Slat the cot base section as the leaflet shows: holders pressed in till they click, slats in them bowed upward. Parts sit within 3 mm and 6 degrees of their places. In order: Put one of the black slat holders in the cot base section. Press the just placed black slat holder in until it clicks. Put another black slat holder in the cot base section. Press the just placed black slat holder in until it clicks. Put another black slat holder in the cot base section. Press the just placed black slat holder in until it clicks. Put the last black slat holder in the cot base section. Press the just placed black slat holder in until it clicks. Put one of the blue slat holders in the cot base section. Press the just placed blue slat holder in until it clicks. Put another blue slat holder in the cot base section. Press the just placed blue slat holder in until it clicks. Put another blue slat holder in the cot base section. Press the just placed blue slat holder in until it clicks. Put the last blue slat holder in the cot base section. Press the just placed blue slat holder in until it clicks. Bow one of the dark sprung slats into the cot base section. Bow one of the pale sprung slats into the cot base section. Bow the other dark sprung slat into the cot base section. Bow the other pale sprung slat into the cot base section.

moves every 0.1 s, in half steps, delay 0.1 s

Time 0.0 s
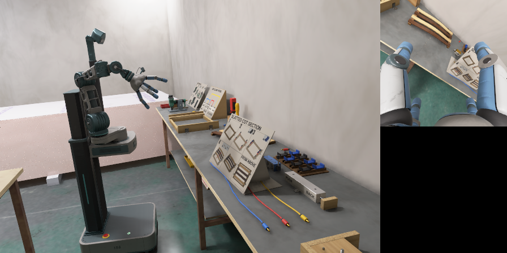C515 R447555647577563512512504401161t500407658i593500658m500593658r407500658e339529669

hold
R500494500
R500480500e500482500
R500464500e500464500
R500456500e500454500
R500456500e500456500
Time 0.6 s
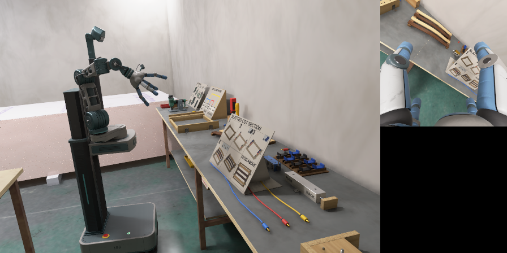C515 R447550647577563512512504401161t500407658i593500658m500593658r407500658e339526669

R500466500e498460502
R500482500e498476502
hold
hold
hold
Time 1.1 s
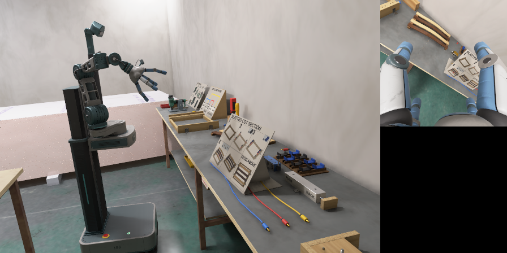C515 R447544647577563512512504401161t500407658i593500658m500593658r407500658e339518669

hold
B500500499
B500500493
B500500484
B500500474
B500500465
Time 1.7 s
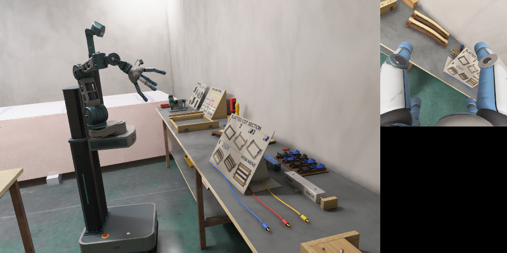C515 R445544644577563509509504400161t500407658i593500658m500593658r407500658e338518669

B500500457
B500500450
B500500443
R500500498 B500500437
B500500431
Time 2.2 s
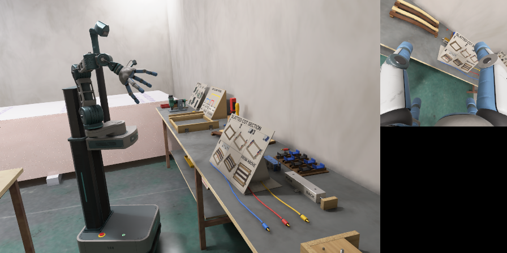C515 R434544628578563495491504401161t500407658i593500658m500593658r407500658e334518672

B500500427
R498498501 B500500423
B500500421
B500500419
B500500418
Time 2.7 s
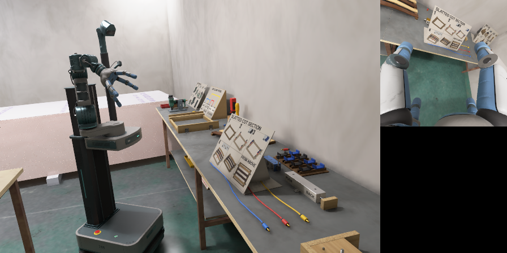C515 R411544607573563473463504407161t500407658i593500658m500593658r407500658e329518678

B501500419
B501500421
B500500424
B500500428
B500500433
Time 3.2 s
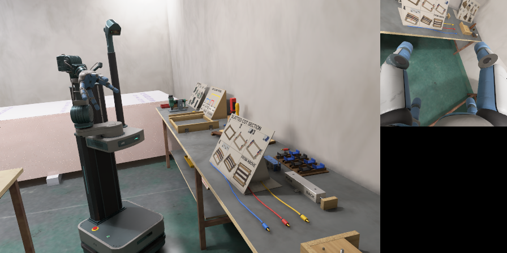C515 R383544593562563453437504422161t500407658i593500658m500593658r407500658e325518685

B500500438
B500500445
B500500453
R503500499 B500500461
B500500469
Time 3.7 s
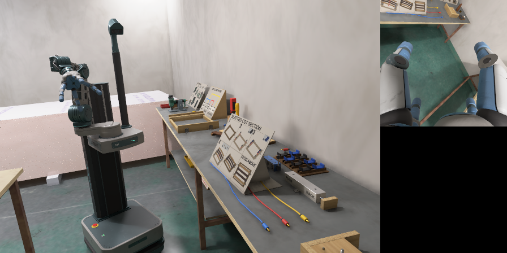C515 R360544589551563441422504437161t500407658i593500658m500593658r407500658e323518692

B500500478
B500500487
R502500501 B502500495
B511500497
B525500493
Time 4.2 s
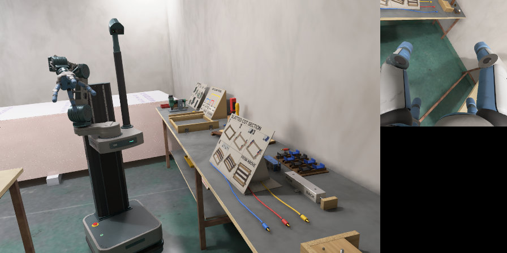C515 R355544588547562438418504442161t500407658i593500658m500593658r407500658e323518694

B539500488
B549499484
B554499482
R501500498 B553499483
B548499486
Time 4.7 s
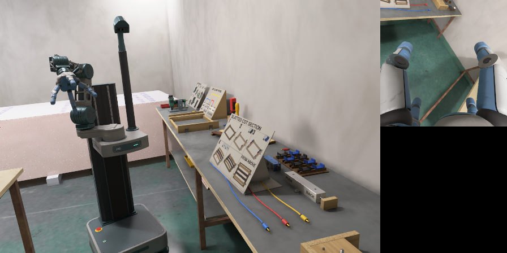C515 R363544568543563435415504447161t500407658i593500658m500593658r407500658e335518677

B537500489
B522500494
hold
hold
hold
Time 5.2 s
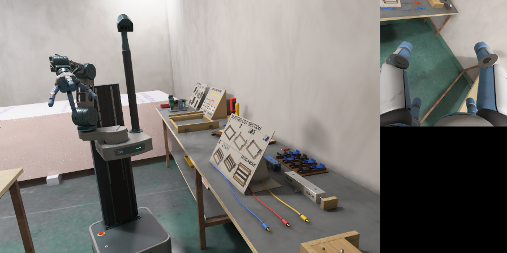C515 R366544556541563434414504449161t500407658i593500658m500593658r407500658e343518664

hold
hold
hold
hold
hold
B500500501
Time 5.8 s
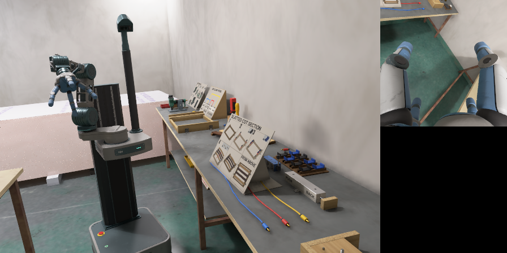C515 R366544556542563434414504449161t500407658i593500658m500593658r407500658e343518664

B502500506
B505500514
B509500522
B512500530
R503500499 B514500538
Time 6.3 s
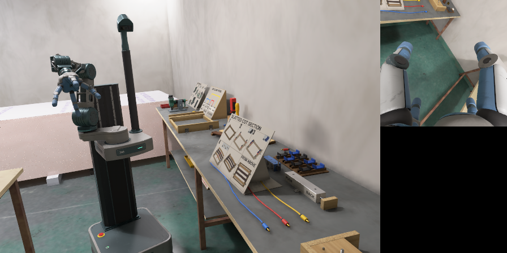C515 R373544554545563436416504445161t500407658i593500658m500593658r407500658e344518661

B516501545
B519501551
B522501557
B524501562
B525502568
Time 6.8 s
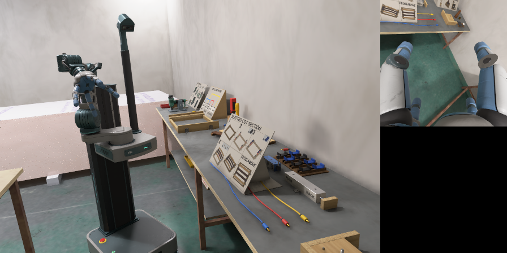C515 R399544548556563446428504430161t500407658i593500658m500593658r407500658e351518649

B527502572
R503500500 B529502575
R503500500 B530502577
B530502580
B530503581
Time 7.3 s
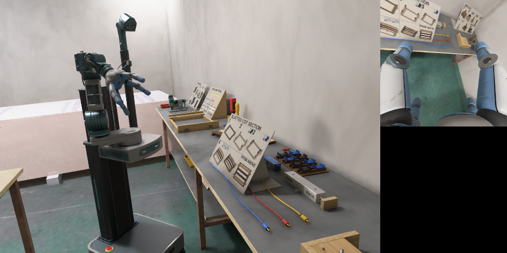C515 R441544548569563464451504413161t500407658i593500658m500593658r407500658e365518631

B531503582
B531503581
B531503579
B530502577
B529502574
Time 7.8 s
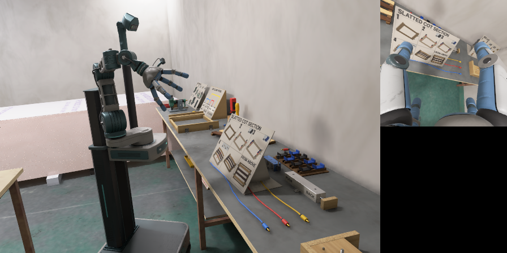C515 R484544562577563487481504402161t500407658i593500658m500593658r407500658e385518617

B527502572
B526502569
B524502563
B522502558
B520502552
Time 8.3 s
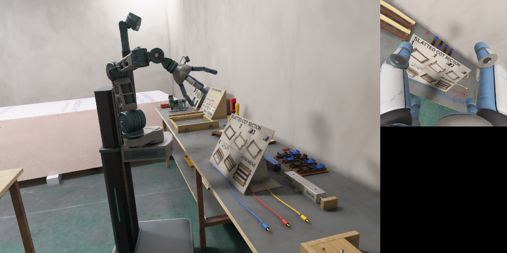C515 R515544583577563508507504400161t500407658i593500658m500593658r407500658e406518611

B517501545
B514501537
R498500498 B512501531
B509501525
B506501517
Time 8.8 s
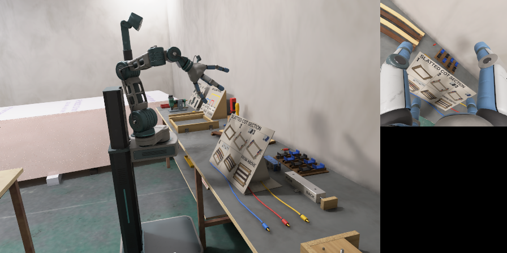C515 R530544598576563519522504402161t500407658i593500658m500593658r407500658e420518609

B503501509
R498498500
hold
hold
hold
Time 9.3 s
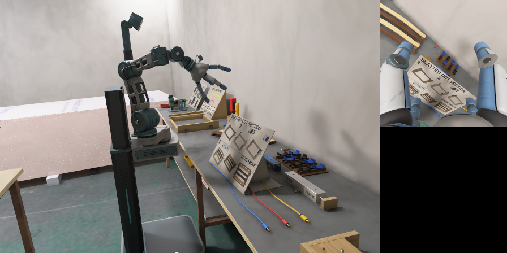C515 R532544600575563521524504403161t500407658i593500658m500593658r407500658e422518610

Rm500501498r499500498 B500500500
Rm500493502r511500503
Rm500491503r520500506
Rm500489503r520500506
Rr521500504
Rm500494501r515500502
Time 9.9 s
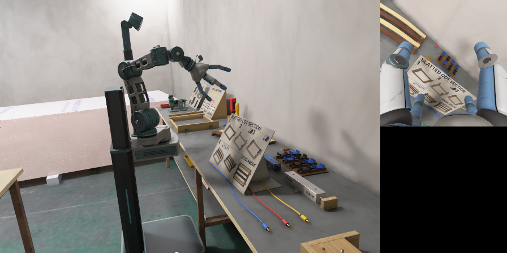C515 R532544600575563521524504403160t500407658i593500658m500585660r423500662e422518610

Rm500494500r512500500
Rm500494500r509500500
Rm500494500r508500499
Rm500493500r507500499
Rm500493500r506500499
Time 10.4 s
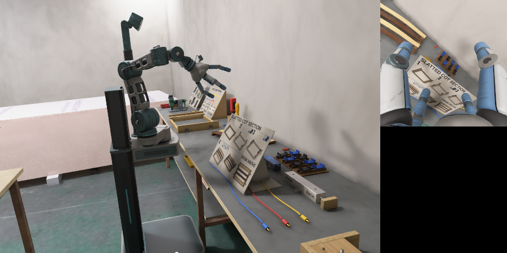C515 R532544600575563521524504403150t500407658i593500658m500576660r441500664e422518610

Rm500494499r506500498
Rm500494499r506500498
R516502503502506500500m500494499r506500498
R545508510504514500500m500493499r506500498
R581516517506524501500m500493499r506500498
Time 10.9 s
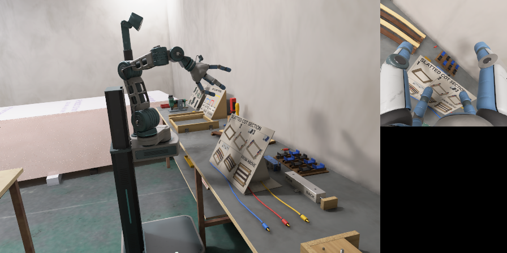C515 R533544601575563520522504403140t500407658i593500658m500566659r451500661e422518609

R608522522506534501500m500494498r506500497
R622528525508540501500
R628534526510546499500m500498499
R630538524510550499500e634484480
R629542522508552497500
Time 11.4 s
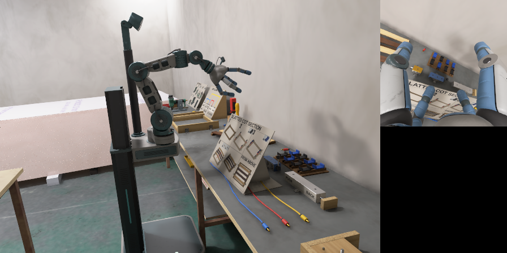C515 R561550606578563503493513401133t500407657i593500658m500558657r459500658e439520600

R627550520509554495500
R627556520509558495500
R623562519509560493500
R615570517509560491500
R603576512509560489500
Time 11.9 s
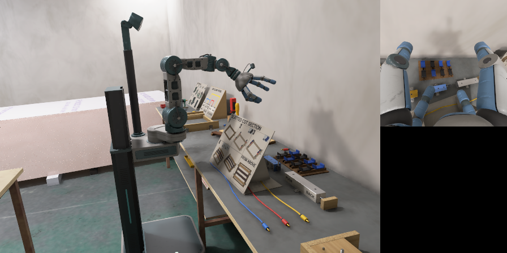C515 R593564610572563471448522418132t500407657i593500658m500558657r459500657e480516612

R592580508509560489500
R580584505509558489500
R570590504507558489500
R558592501505558488500
R546594500505556488500
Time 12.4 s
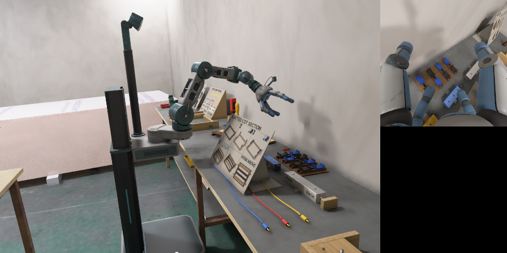C515 R616585612554562443416534457132t500407657i593500658m500558657r459500657e518528637

R532594497505552486500
R523596494503550486500
R516596495501544490500
R508596499501532492500
R502588498501520494500
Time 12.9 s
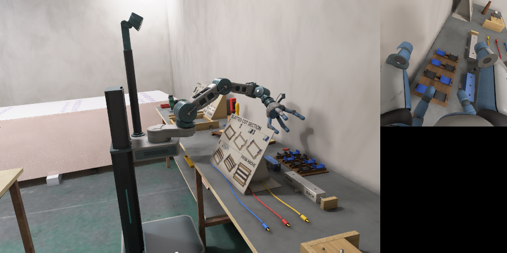C515 R624609611529561426410544500132t500407657i593500658m500558657r459500657e545555656

R499572494
R502556498
R500538500
R500524500
R500510500500500500500
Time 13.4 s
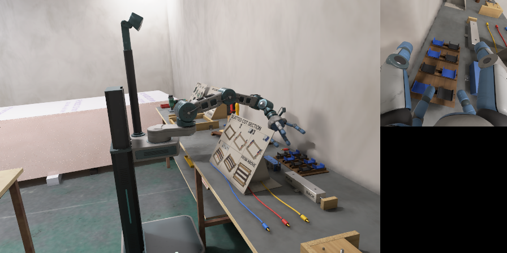C515 R624627610524560424412546509132t500407657i593500658m500558657r459500657e549568659

hold
hold
R496518498500498500500
R492538495500496500500e495508484
R493544493
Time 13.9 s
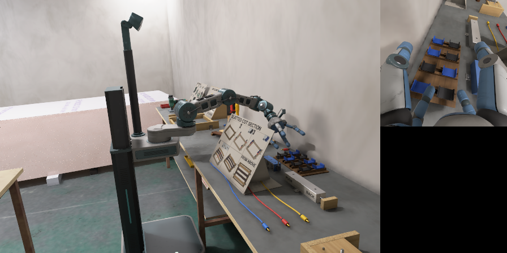C515 R624629610524560424412546508132t500407657i593500658m500558657r459500657e549569658

R496538496
R500528500
R500522502
R500512500
hold
